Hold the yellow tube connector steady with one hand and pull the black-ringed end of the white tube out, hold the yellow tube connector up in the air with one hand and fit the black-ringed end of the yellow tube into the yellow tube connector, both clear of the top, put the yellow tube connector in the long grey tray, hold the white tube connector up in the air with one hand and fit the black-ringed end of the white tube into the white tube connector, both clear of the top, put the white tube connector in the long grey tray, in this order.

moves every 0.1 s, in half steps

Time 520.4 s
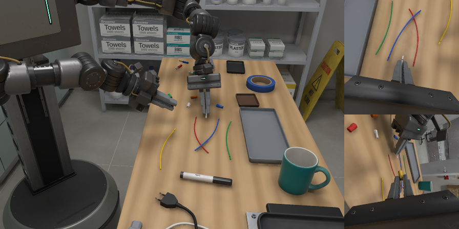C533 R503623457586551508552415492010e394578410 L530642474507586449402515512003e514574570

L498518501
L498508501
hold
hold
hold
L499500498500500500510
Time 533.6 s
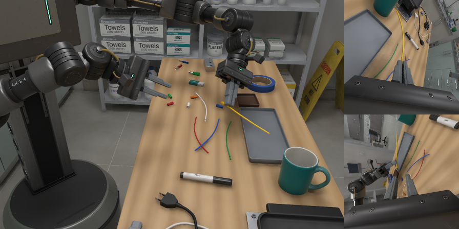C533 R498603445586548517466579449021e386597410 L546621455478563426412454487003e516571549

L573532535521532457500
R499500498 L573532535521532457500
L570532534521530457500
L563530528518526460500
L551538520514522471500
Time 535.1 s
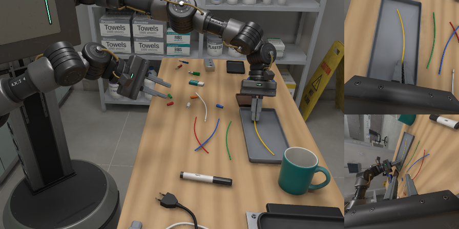C533 R498603445586548517466579449021e385597410 L570642466491585448401499516003e510569519

hold
L500502500500500500511
hold
hold
hold
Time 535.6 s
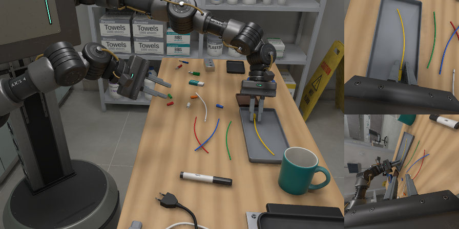C533 R498603445586548517466579449021e386597410 L570643466491585448401499516014e510569519

L498496501
L498490501
L501478502
L500460506
L496446510500498500508e513456521
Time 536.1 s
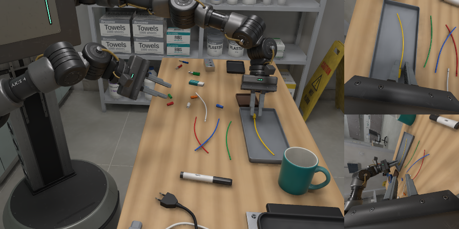C533 R498603445586548517466579449021e386597410 L570636467492585448401500515014e511565521

L478442515e524450559
L457452517501502502500e531454606
L439472519e526488628
L428490519500502500500e515516621
L420498520499502498500e508526609
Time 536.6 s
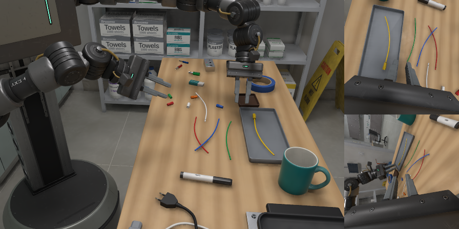C533 R498603445586548517466579449021e386597410 L556628472492585449401500516022e517559547

L402504519
L395506519498502501500
L398508520499504503500
L422508515
L448510506499502503500
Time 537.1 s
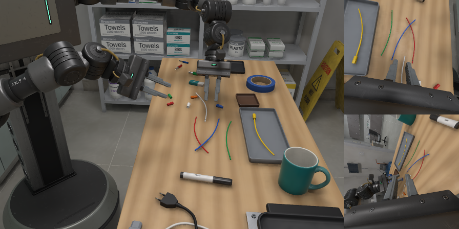C533 R498603445586548517466579449021e386596410 L532630477491585448402501518022e516564569

L472508501
L490506497
hold
hold
L497502499
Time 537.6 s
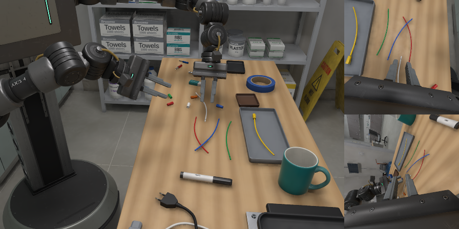C533 R498603445586548517466579449021e386597410 L530631477490585448402500518022e515565570

L498510494
L497520488
L496534480
L493544473
L493544473
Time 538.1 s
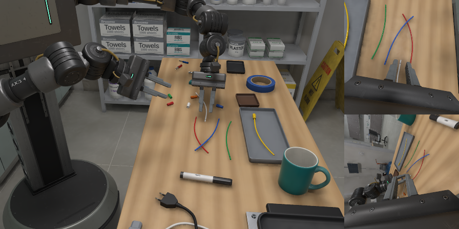C533 R498603445586548517466579449021e386597410 L529639472490585448402500519022e516568566

L495538476
L496524484
L499514492
hold
L499502498
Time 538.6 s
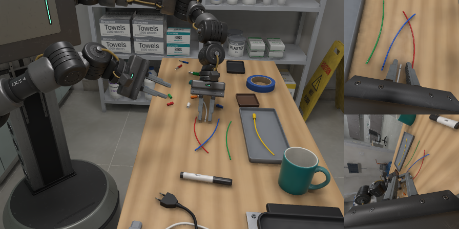C533 R498603445586548517466579449021e386596410 L528644469490585448402500518022e515572562

L499502498500500500478
hold
hold
hold
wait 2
L500498500
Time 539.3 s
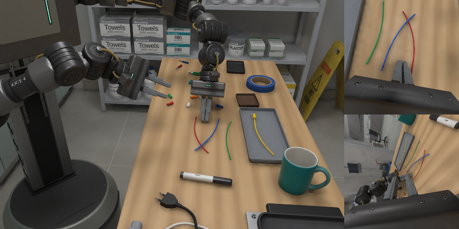C533 R498603445586548517466579449021e385597410 L528644468490585448402500519003e515572561

L500488500
R496502502506504500500 L497468499500498500500
R490502506514510497500e490532513 L493450494502496504500
R482506514524520495500 L482444482505490513500
R475510519531528492500 L466446464511482521500
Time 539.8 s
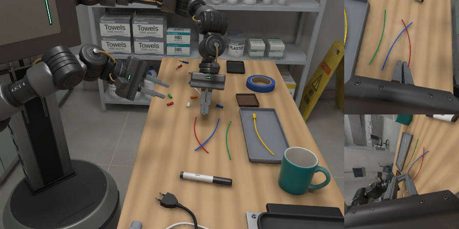C533 R496604446588545515464584460021e383603413 L526635467488585449401495514003e516568560

R473512520537534489500 L453458450517474530500
R470514523541536490500 L443466439518466538500
R469514524541536490500 L439470436519464542500
R470512523540536488500 L439472436521464541500e492480412
R472512522539534489500 L438470434521464541500e488470418
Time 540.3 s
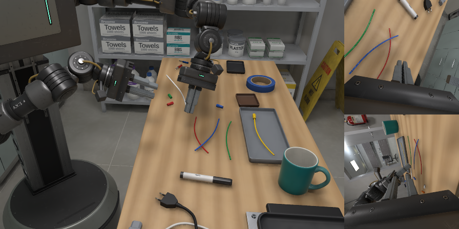C533 R488607452594533499467594506021e373622425 L512625451473587458409462481003e516564539

R473512518535532490500 L440470438520464539500e486474428
R477510514527524493500 L446472453516470534500e490480448
R487508510517516495500 L453472474513476527500
R495504504507508497500 L466476501507484517500
R499500503 L481482521503494507500
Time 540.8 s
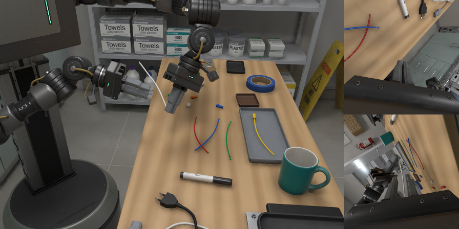C533 R483610455595529488476592532021e370628431 L498618441459583462431445454003e514560528

L489486522e504488526
L493492516e504484520
L495496509e501492513
Le502494504
hold
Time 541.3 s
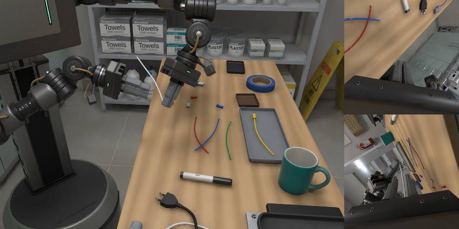C533 R483610456595529488476592532021e370628431 L496616445458582462432444453003e515557533

hold
hold
R506502500
R516504498
R526508496497500499500
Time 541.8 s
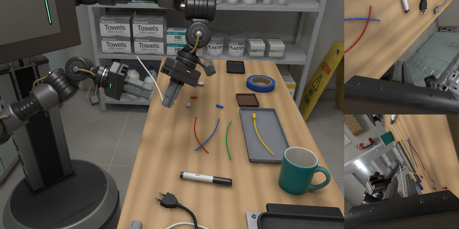C533 R486610455595529488476592532021e371628431 L496616445458583462432444453003e515557533

R534510494
R534510494497500499500
R531510496
R523506499
R516504498
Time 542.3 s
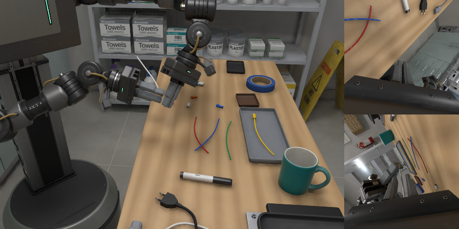C533 R494613454595528487476592530021e375626433 L496616445458583462432444453003e515557533

R510502498
hold
R500500500
R500500500500500500478
hold
hold
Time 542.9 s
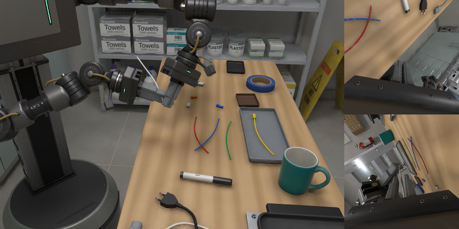C533 R495613454595528487476592530009e376625433 L496616445458583462432444453003e515557533

hold
hold
hold
L500500500500500500513
hold
hold
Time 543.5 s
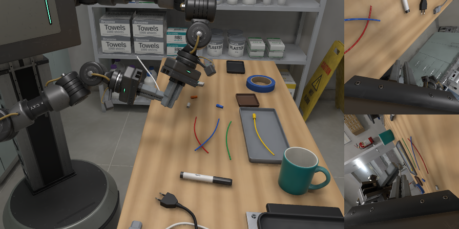C533 R495613454595528487476592530003e376625434 L496616445458582462432444453016e515557533

hold
L501496502
L504490505
L510480513
L520466527498502496500
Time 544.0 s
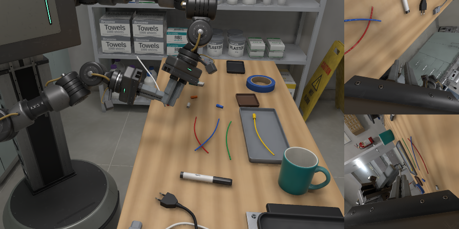C533 R495613454595528487476592530003e376625433 L498614447458583462432444453016e515556534

L527470545496508491512
L530492568492518481500e510480565
R501500502496498500500 L532514584487526473500
R502498504488496498500 L531530596484530467500
R504494505477490496500 L529540598484532466500
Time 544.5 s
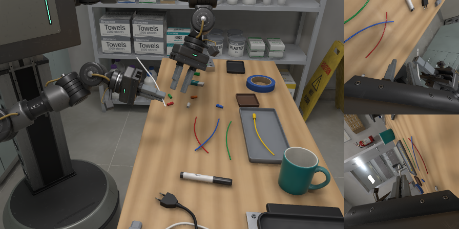C533 R496613454595527487476594526003e376625433 L506614465468586460415456472028e517553554

R505492507461480494500 L529544598486534465500
R506492508446474494500 L528542594486534465500
R507490512437470494500 L528542594486532465500
R510490513430468494500 L527540593486532467500
R509494518428466493500 L526538589485530469500
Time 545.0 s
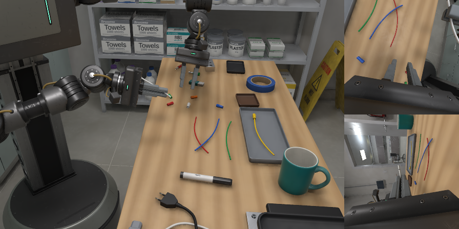C533 R498611457598518499482594471003e378615420 L514625492484588455401485506028e513557583

R509498516430466492500 L520532570488524475500
R507500512437468494500 L511522543493516483500
R505502507450476495500 L506512519496508491500
R502502506466484497500
R502500506480490499500 L500502500
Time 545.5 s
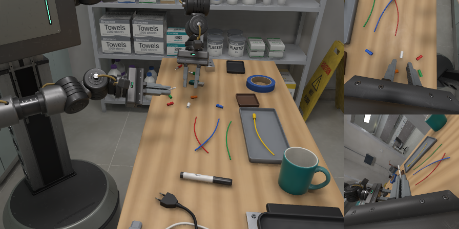C533 R500611460598516515500566425003e380604410 L517631502490587451402500519028e508558595

hold
R500500500
hold
hold
R500500500499500498500
L499502498
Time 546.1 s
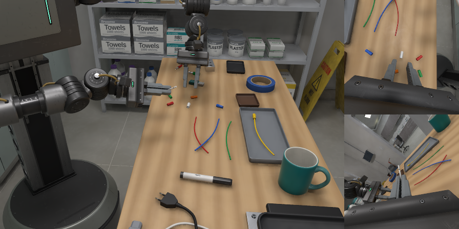C533 R500611461597517516502563422003e381603410 L517631502490587451402500519028e508558595

L500510494
L498520490
L497534482
L495546476
L494546474
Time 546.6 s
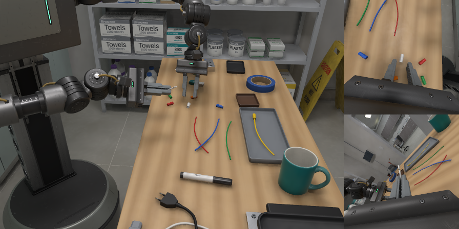C533 R500611461597517516502563422003e381603410 L516639498490587451402500519028e510561590

L495538478
L497526486
R498498501 L499514492
hold
L497502499
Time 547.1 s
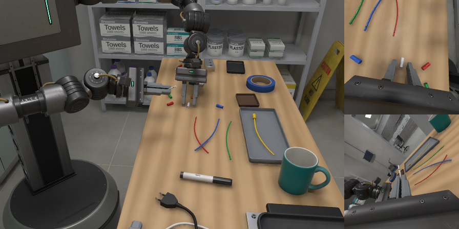C533 R500611461597517516502563422003e381603410 L516644495490587451402500519028e511564587

L499502498500500500472
hold
hold
hold
L500502500
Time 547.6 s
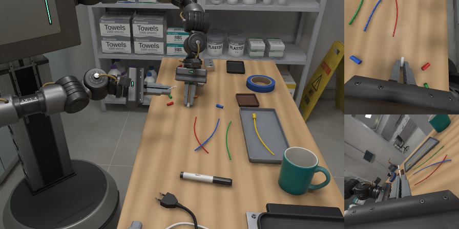C533 R500611461597517516502563422003e381603410 L516644495490587451402500519010e511564586

hold
hold
R501500502491496499500 L500500500
R502502504482492499500 L500494500e502488499
R504504505469486498500 L500484500e502486499
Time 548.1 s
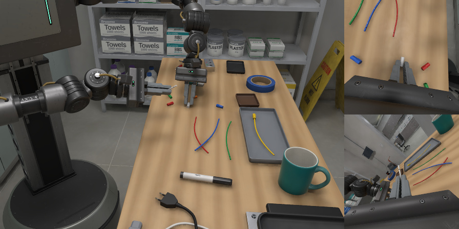C533 R500611461597518518506555417003e381601409 L516643495490586451402500519010e511563586

R504506509457480496500 L500474500
R505506511450476495500 L497468499503500503500
R505510511446474494500 L497462497504502505500
R506510508446474494500 L496458495508504510500
R504514509446474496500 L495456493512506514500
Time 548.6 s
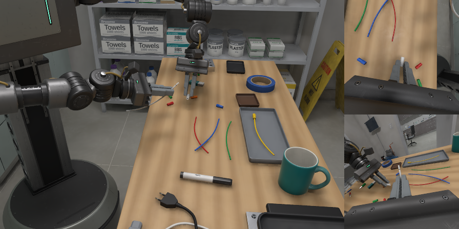C533 R502614464592525530528510405003e386589406 L515634494485588455402494521010e512559585

R505516511446474496500 L494458490517506521500
R504516509446474494500 L490464487521508526500
R505518507448476495500 L489468485522510528500
R506520508448476495500 L489468485523510530500e516470413
R506522508446476494500 L488470486525510529500e513462406
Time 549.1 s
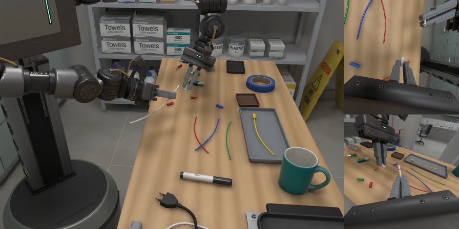C533 R503619467586537536549462421003e393576407 L513624491460588474409466524010e516554568

R504522509446474494500 L488472481521510526500e510460407
R502524506448476495500 L486478477517506519500e502468421
R504522505453478496500 L487486473512504513500e499474435
R502518506464482496500 L488496475507504508500e496480448
R502512504475490497500 L489502479504502505500e496488465
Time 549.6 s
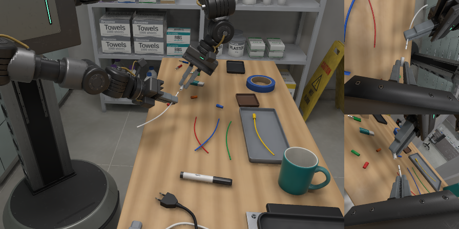C533 R504625468581548534559433455003e399566412 L509620485447584487416451524010e517546547

R501506502 L492502480e498494479
R500500500496498502500 L493502483e499494487
L494504490e500498494
R500500500500500500500 L495500493e498494496
L498500496
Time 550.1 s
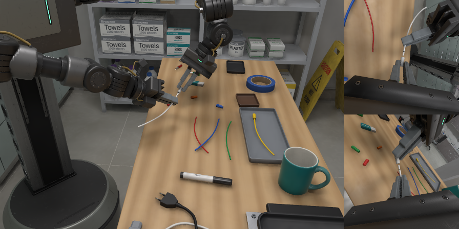C533 R504626468580550533560432458003e400564413 L508621481447584487417450523010e516544544

hold
hold
hold
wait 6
L499500498e499492498
L498500494e498488494
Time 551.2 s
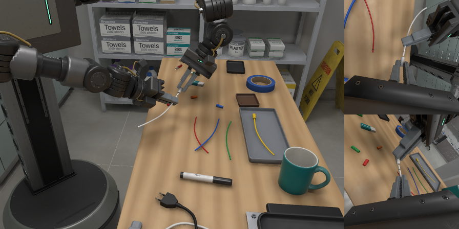C533 R504625468580549533560432458003e400564413 L508621481446583487417450523010e516543543

L497500493e498490494
R498498501 L498500494
L496500495
L497502497
L498502496
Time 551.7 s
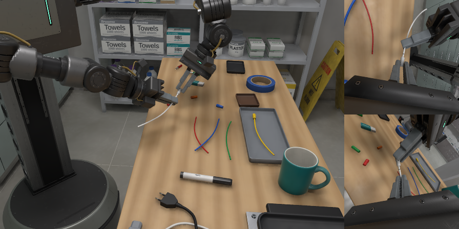C533 R504625468580550533560432458003e400564413 L507621480446584488417450523010e516542542

hold
hold
hold
L498500496
L498502494
L495502489
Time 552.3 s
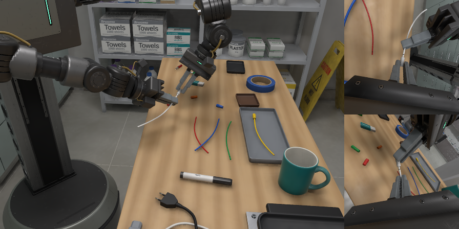C533 R504626468580550533560432458003e400564413 L507621479446584488417450523010e516542542

L494502485
L491504484
L491504484
hold
L497500493
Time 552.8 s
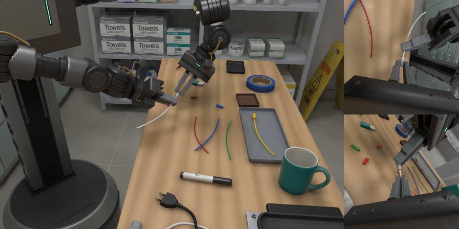C533 R504626467580550533560432458003e400564413 L506622477447584488417450523010e515543539

L500498500
L502496506
L503498507
L503498507
hold
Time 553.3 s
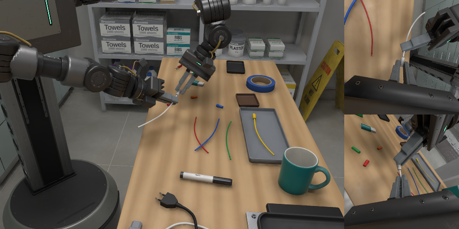C533 R504625469580549534560432458003e401564413 L507621478446583487417450524010e516543541

hold
hold
R498500496500500500513
hold
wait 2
R495498498
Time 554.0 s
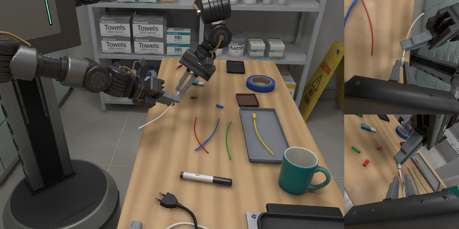C533 R504625468580549534560432458016e400565413 L507621478446584487417450523010e516542541

R490494496
R478486489 L508500499499498498500
R460474482 L524504496496494495500
R453472480e471466462 L552508494494488490500
R460476482 L581512493491480482500
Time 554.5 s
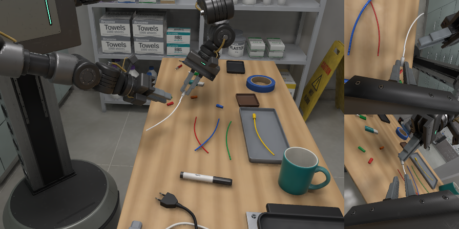C533 R496620465580549533559432458016e395559406 L513622478450585483414454521010e516543542

R475486491 L603514492486476477500
R490494496 L614516492486474476500
R498498501 L617516491485472474500
L617516491485472474500
L620514492485472474500
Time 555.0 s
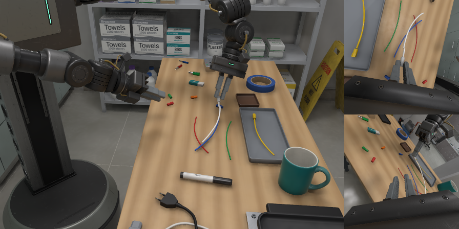C533 R493618464580549534560432458016e393557403 L543627475476590463403475503010e517546546

L620514492485472474500
L617514491485472474500
L615514492485472474500
L604518494486476477500
L581528497490480480500
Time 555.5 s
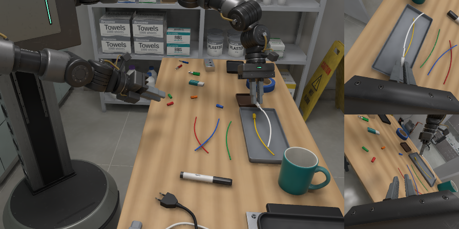C533 R493618464580549534560432458016e393557403 L574631473506586449402496481010e517555543

L552538496494486485500
L525546498
L508542499
L499532498
L499520498
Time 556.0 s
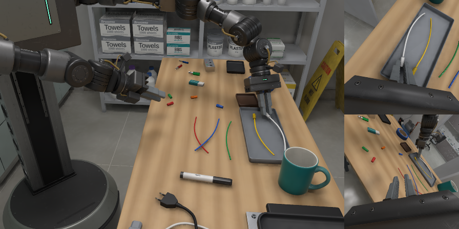C533 R493619464580549534560432458016e393557403 L581641473515584447403501475010e516563539

L500512500
hold
hold
hold
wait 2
L498500501498500501510
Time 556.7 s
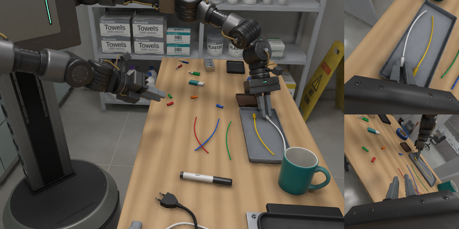C533 R493618464580549534560432458016e393557403 L581643473515583447403501475010e515564538

hold
L500500500500500500500
hold
L500496500
L498490501
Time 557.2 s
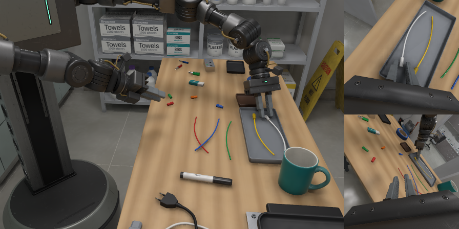C533 R493619464580549534560432458016e393557403 L581642473515583447403501475020e515564538

L497478503
L499460507
L496440512500500500520
L492420518
L493410525
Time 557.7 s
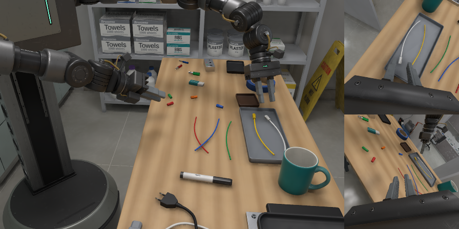C533 R493619464580549534560432458016e393557403 L580627476515583447403501475035e517555546

L491408530
L492424527
L493446520
L496470510
hold
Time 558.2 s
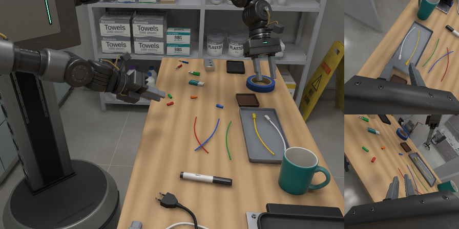C533 R493618464580549534560432458016e393557403 L578612481515583447403501475040e517545555

hold
hold
hold
L498498501
hold
hold
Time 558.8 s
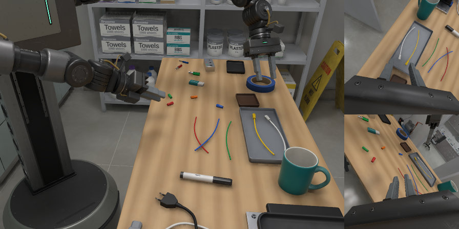C533 R493618464580549534560432458016e393557403 L578612481515583447403501475040e517545555

hold
hold
hold
hold
hold
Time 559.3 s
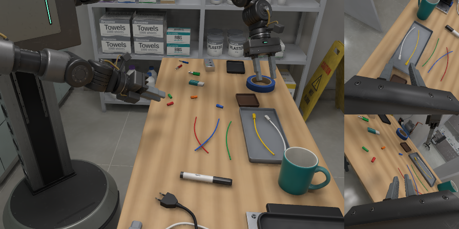C533 R493618464580549534560432458016e393557403 L578612481515583447403501475040e517545555

hold
hold
hold
hold
hold
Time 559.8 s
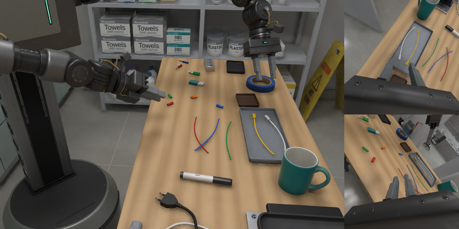C533 R493618464580549534560432458016e393557403 L578612481515583447403501475040e517545555

done
